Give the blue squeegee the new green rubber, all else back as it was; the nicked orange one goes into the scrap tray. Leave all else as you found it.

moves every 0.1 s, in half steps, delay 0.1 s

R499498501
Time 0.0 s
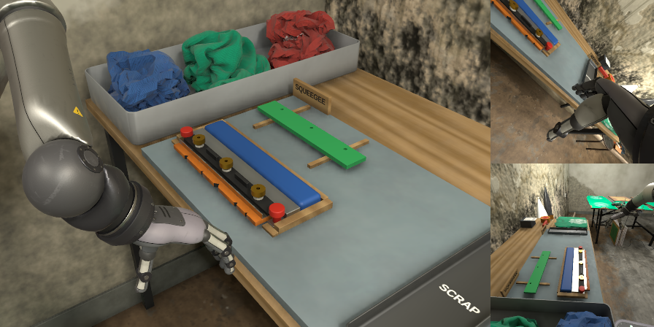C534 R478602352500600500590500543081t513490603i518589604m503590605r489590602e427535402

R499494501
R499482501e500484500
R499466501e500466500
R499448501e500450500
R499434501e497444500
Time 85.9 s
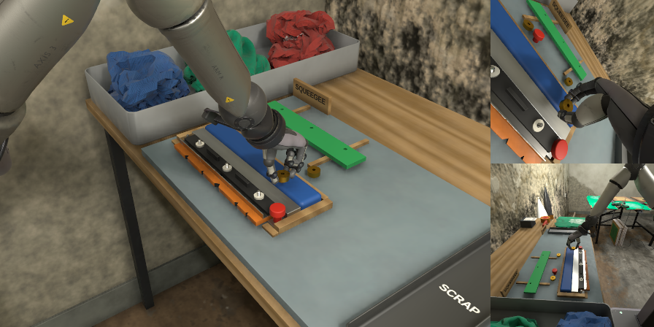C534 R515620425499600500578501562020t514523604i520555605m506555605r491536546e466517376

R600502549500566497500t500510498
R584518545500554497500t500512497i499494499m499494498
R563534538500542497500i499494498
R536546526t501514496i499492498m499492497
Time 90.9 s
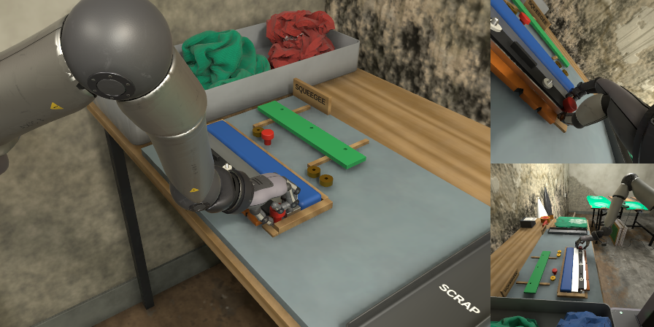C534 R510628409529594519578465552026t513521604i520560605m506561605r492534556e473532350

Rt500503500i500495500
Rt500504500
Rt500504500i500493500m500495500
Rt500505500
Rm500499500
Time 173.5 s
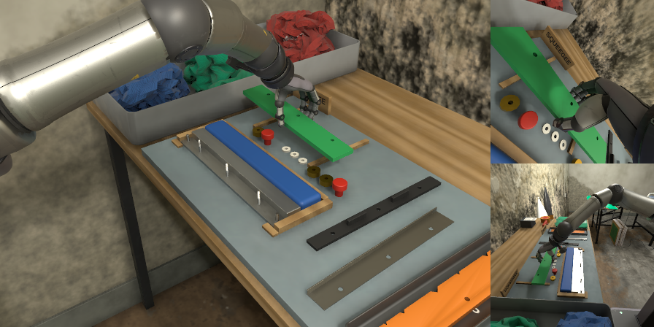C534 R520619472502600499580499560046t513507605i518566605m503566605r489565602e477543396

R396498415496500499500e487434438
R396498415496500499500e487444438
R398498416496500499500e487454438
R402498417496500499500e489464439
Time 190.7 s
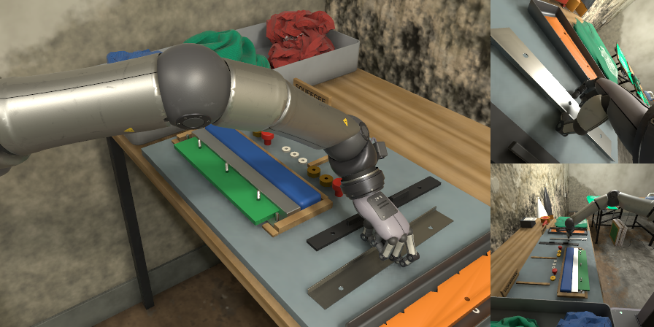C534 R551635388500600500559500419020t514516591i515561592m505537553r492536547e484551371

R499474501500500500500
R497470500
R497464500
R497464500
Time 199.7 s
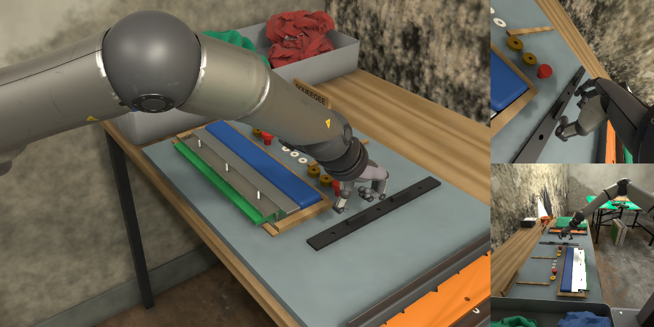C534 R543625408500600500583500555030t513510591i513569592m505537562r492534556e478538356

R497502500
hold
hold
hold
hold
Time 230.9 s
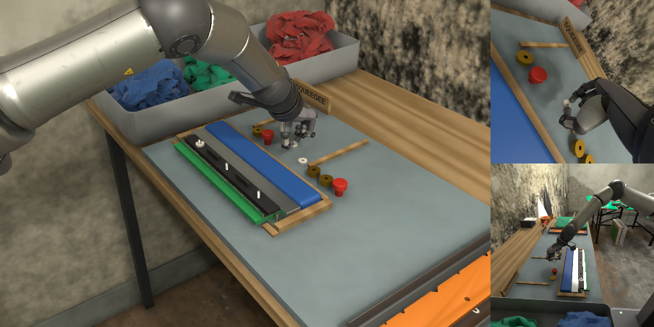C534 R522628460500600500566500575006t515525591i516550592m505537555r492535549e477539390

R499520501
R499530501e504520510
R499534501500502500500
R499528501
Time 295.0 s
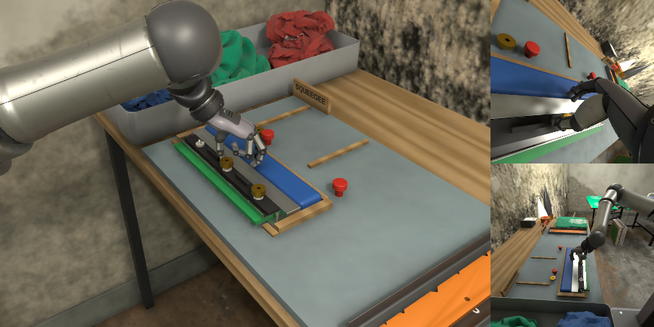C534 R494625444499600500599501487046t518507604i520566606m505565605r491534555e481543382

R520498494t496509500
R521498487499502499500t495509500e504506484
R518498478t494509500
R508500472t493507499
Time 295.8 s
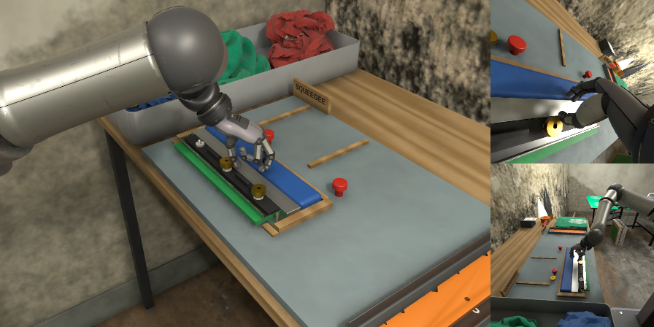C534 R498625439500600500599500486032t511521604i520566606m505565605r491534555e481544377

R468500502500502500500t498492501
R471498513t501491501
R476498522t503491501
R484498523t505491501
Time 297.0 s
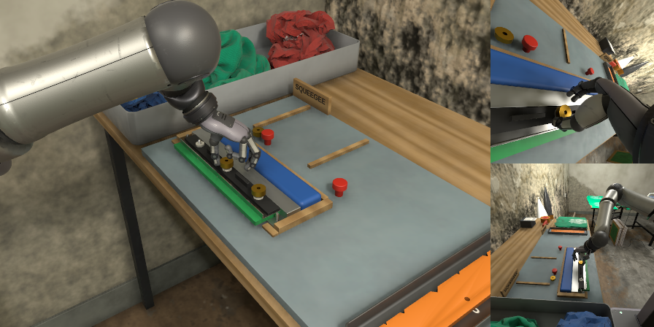C534 R492625442500600500599500485045t515508605i520566606m505565605r491534555e481543381

R479494505500464500500t498508499i499495499m500497499e501496479
R479496505500430500500t499518497i499489498m500490498r500500498e503494450
R484498502500404500500t500529493i498484497m500485496e503494425
R492498500500394500500t499500500i500500501m500500501r500500501e499496414
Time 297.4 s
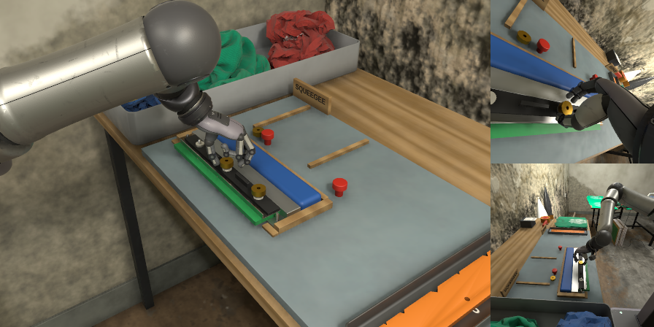C534 R489624442499600500600501508027t514519604i519559604m505560604r491534554e481542378

R497498500501390499500t498495501m500505502
R500498500501394499500t498499501i501501501m500502502
R499500501501422499500t500514497i500492498m500493498r500500499
Rt502526492i499486496m499486496r500500497
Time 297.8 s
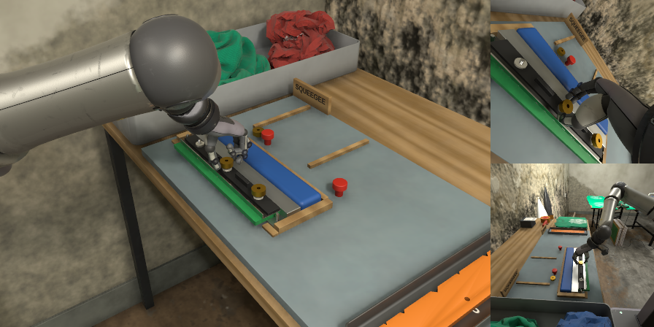C534 R488624442500600500578500562027t513519604i520559606m505560605r491534556e481542365

R497500503500484500500t503528489i498486495m499486495
Rt502527489i498486495m500488496r500500498
Rm500489496r500500498
Rr500500498
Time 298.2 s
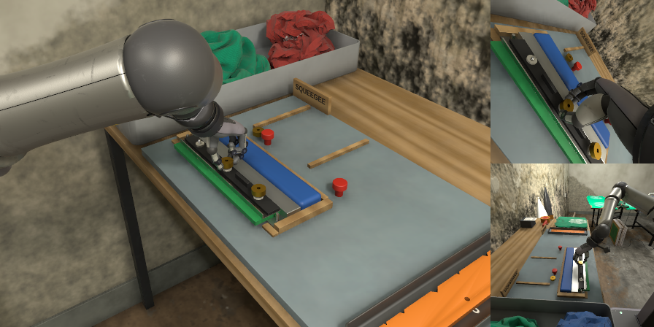C534 R488624442500600500570500572018t513524604i519555604m505554604r492534553e480542361

Rt502527489r500500498
Rr500500498
hold
Rr500501498
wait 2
R499498501500520500500r500501498
R499500501500540500500
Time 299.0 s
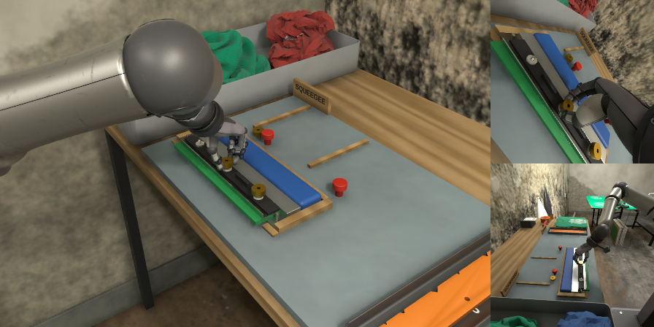C534 R488624442500600500570500572018t513524604i519554604m504554604r492535549e480542361

R500500503500562500500
R500500503500578500500
R500500503500590500500
R500498503499596499500
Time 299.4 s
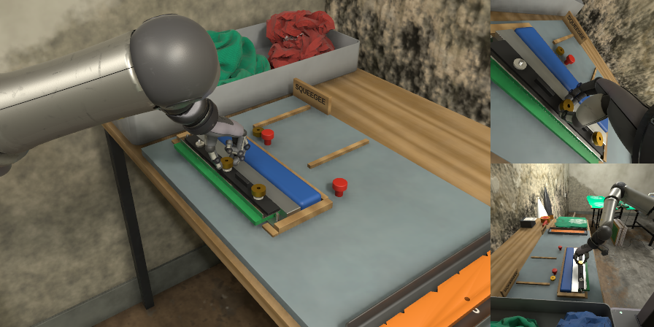C534 R488624442500600500587501550018t512524604i519554604m504554604r491536547e481542367

R499498501499582499500e502508568
R499498501499564499500
R500500500500548500500
R500498500500540500500
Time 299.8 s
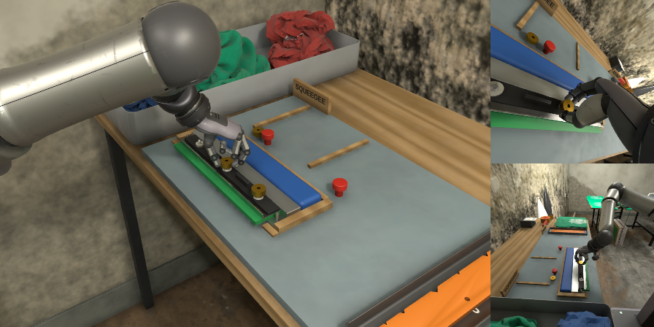C534 R488624442500600500600501505018t512524604i519554604m504554604r491536547e481543377

R499500501499536499500
R499498501499540499500
R500498500499558499500
R500498500501576499500t505527488i498487496m500488495e497520544
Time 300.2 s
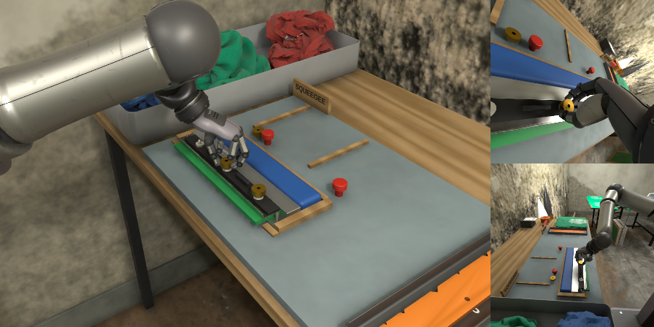C534 R488624442500600499599500483018t512524604i520554604m504554604r491536547e481543383

R499500501500574500500
R499498501500560500500
R500498500500544500500
R500498500499538499500
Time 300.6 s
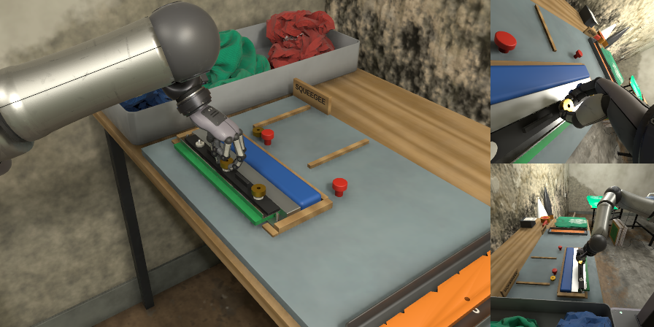C534 R488624442500600500585500447017t512524604i519555605m504554604r491536547e480546389

R500500500499536499500
R500500500500540500500
R500500500500558500500
R500500500500578500500e485500539
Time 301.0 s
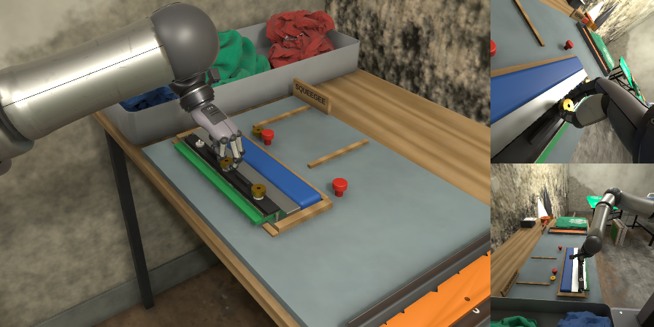C534 R488624442500600500571500430017t513524604i519555605m504554604r491536547e479547393

R500500500500596500500e476484551
R497500500499602499500e463466562
R497500500499606499500e440444581
R499500499499606499500e419438594
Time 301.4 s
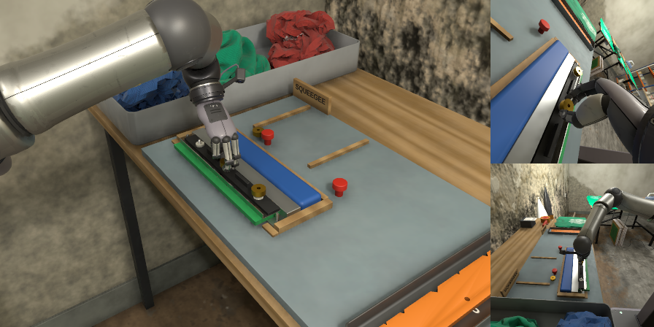C534 R488625442499600499531500405017t513524604i519555605m504554604r491536547e476546400

R500498500501608499500e412450595
R500496500503602497500e421474582
R501496501503574497500e447492555
R500498503503542497500
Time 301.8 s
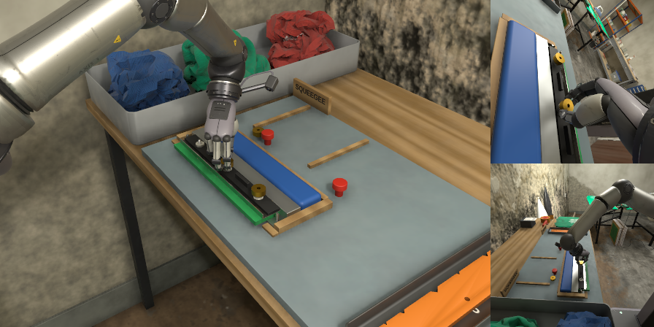C534 R488625442499600499473498404018t513524604i519554605m504553604r491536547e464538414

hold
R497498500500500500500
hold
hold
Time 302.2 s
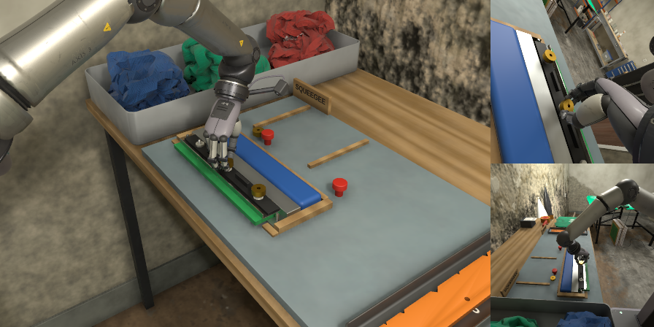C534 R488624442500600500456500410018t511524603i519555605m504554604r491536547e460538418

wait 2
Rt504525490
Rt502513496i499494498m500494497
R497496500t500499500i500501500m500500501
Rt500498500i500502500m500502500
R499494501t500499500i500501500m500501500
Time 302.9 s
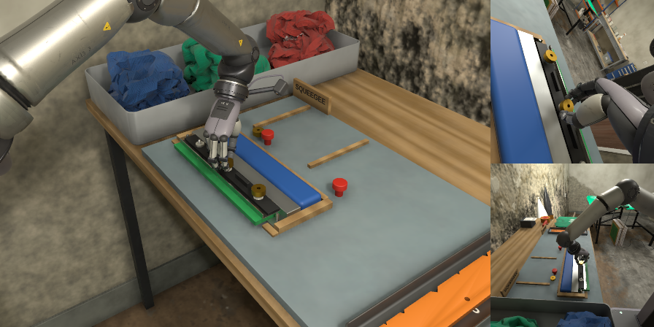C534 R488624442500600500458499409020t512523604i520556605m504555605r491536547e460537418

R499482504500494500500t500499500i500501500m500501500
R502470510500484500500t500497500i500503500m500503500
R508470524500464500500t501494500i500507500m500507500r500499504e487492507
R514478538501444499500i500507500m501508500r500498505e482500516
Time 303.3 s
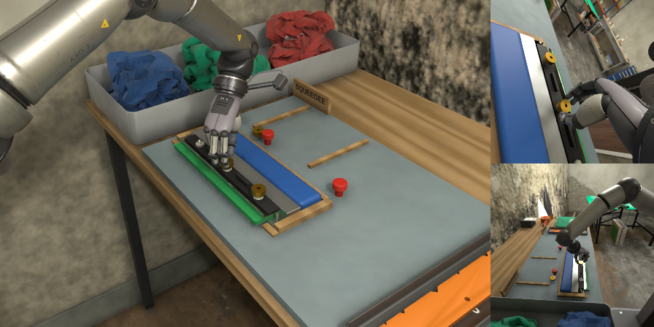C534 R489622443499600500462499407026t511520604i520559605m504558605r491536547e459536418

R518490551501424499500t501496501i500503500m501504500r500498506e477508525
R521496556500410500500r500499505e471508528
R523496560500404500500e478506523
R524498562500402500500r500500502e490504510
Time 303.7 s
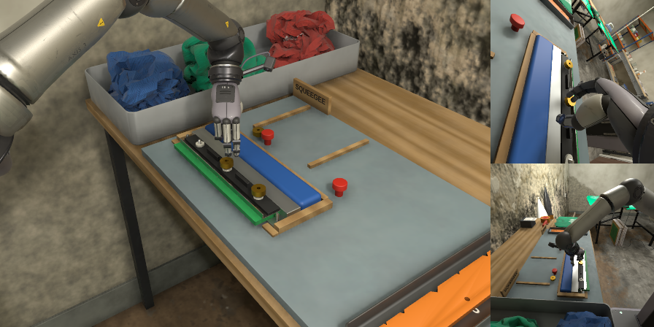C534 R492620451499600500503500400036t512515604i520563605m505564605r492534554e456537421

R524498565501402499500e503502500
R524498565501400499500r500500501e504498496
R524498565501400499500e500492497
R524498565501400499500e496488499
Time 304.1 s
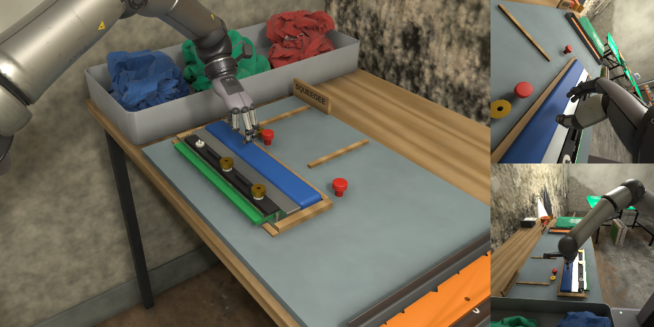C534 R496620461500600500556500417035t512515605i520563605m505563605r492534555e455537422

R524498565501400499500e497486494
R523498563501402499500e501486490
R523498560501404499500e508488486
R521500556501410499500
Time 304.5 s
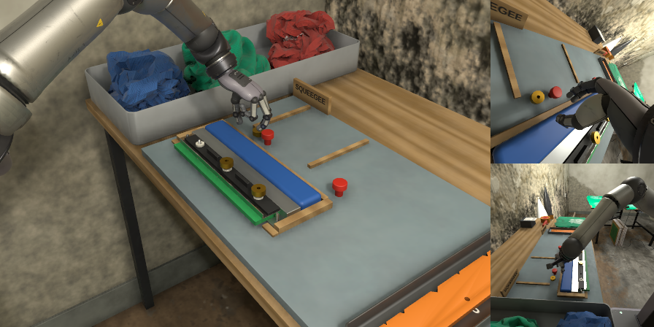C534 R500620472500600500592500460035t512515605i520563605m505563605r492534555e455536422

R518508548500424500500
R514518538500440500500
R509526525500462500500
R505526513
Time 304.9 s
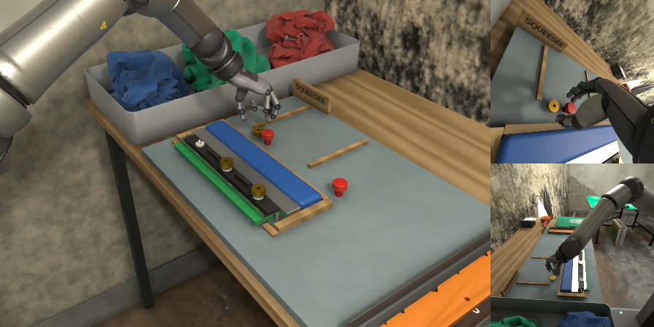C534 R503622480500600500600500501035t512515605i520563605m505563605r492534555e457536420

hold
hold
R499502499
R499500499
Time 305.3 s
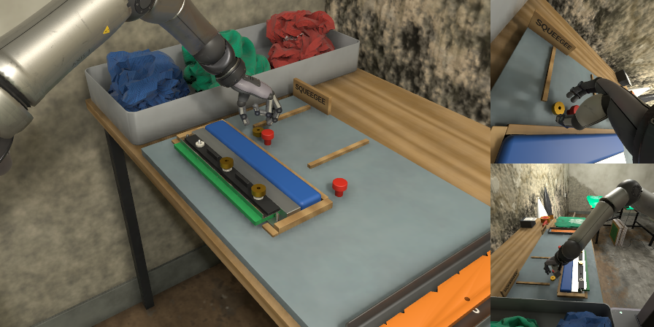C534 R504624481500600500600500506035t512515605i520563605m505563605r492534555e458538420

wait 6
R499498499
hold
hold
R500506500
R500516500
R499526501
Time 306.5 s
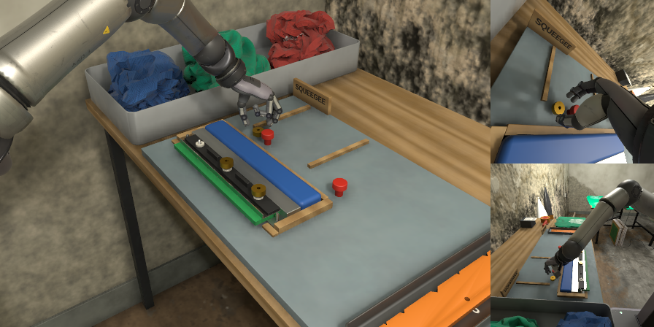C534 R504625480500600500600500506035t512515605i520563605m505563605r492534555e458538420

R499530501t500505500i500496500m500496500
R499526501i500495500
R499518501501498499500t500505500m500496500
R497510500t500505500i500495500m500496500
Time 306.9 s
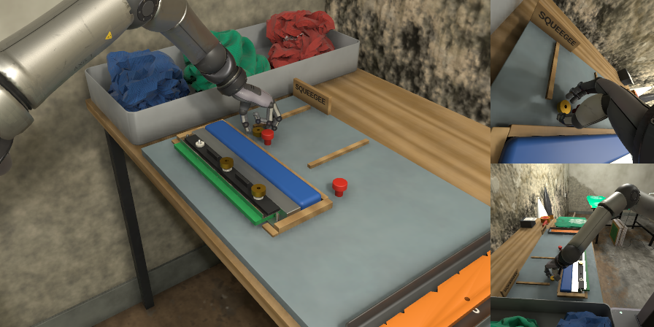C534 R504630481500600500600500506028t513519605i520560605m505560605r492534555e458541422

R499504499t500505500i500495500m500496500
R499502499500500500500t500499500i500495500m500496500
Rt500498500i500501500m500495500
Rt500504499i500499500m500499500
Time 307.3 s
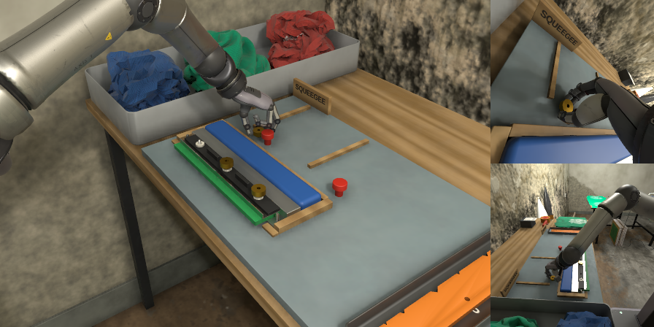C534 R504631481500600500600500507023t512521605i520555606m505556605r492534555e458542422

Rt501512497i500496499m500499499r500500498
Rt501517496i499494499m500498499
R499496499t501511497r500500497
R500490500m500495499
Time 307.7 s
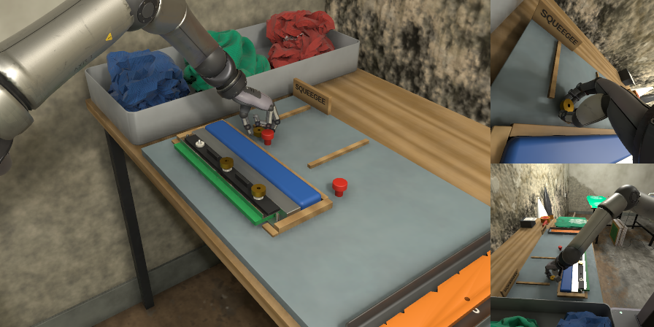C534 R504631481500600500600500507020t512524604i520556606m505557605r492534554e458542422

R500482500t501509498i499494498m500494498r500500498
R497468500r500500498e504482487
R497460500t501510498r500500498
R497464500t501511497r500500498
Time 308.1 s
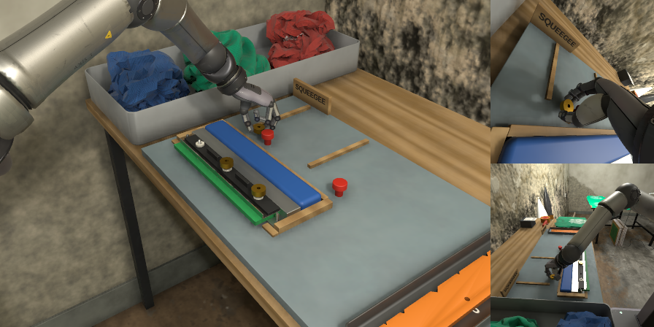C534 R504628481500600500600500507020t512523604i520555605m506556605r492534551e458540422

Rt502512497r500500498
Rr500501498
Rr500501498
Rt501512497i500494499m499495498
